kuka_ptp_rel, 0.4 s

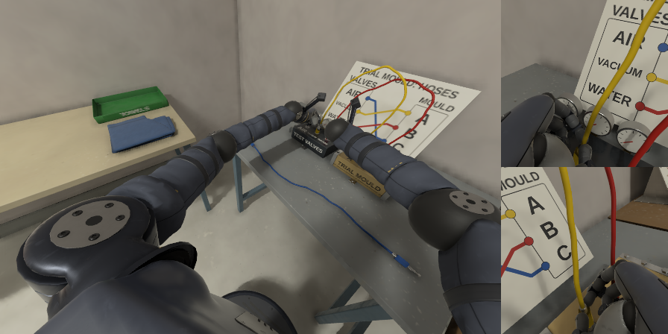R joints 86 -13 -101 34 -140 83 -25, 768 -6 100, 71 8 -70, 12 -99 0, 3, tips 19 34 106, 18 59 108, 6 44 63, -10 42 57, -22 42 51. L joints 71 22 -60 45 59 -34 59, 834 168 92, 35 -62 -70, -90 -42 -8, 0, tips 18 -37 106, 19 -52 107, 6 -45 62, -10 -43 56, -22 -42 51. Torso joints 614. Base. Camera 114 47 507, 57 40 -72, 58 -81 0

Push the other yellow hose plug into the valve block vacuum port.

R: PTP_REL {A1 -0.21, A2 -0.31, A3 -0.07, A4 -0.65, A5 -0.03, A6 -0.31, A7 -0.11}
R: GRIP(0.0)
R: SET_thumb({thumb_x -0.5, thumb_y 3.0, thumb_z -1.9})
R: SET_index({index_x 1.0, index_y -1.5, index_z -1.0})
R: SET_ring({ring_x 0.4, ring_y 1.7, ring_z -0.8})
L: PTP_REL {A1 0.02, A2 -0.04, A3 0.01, A4 -0.11, A5 0.07, A6 0.02, A7 -0.10}
L: GRIP(0.5)
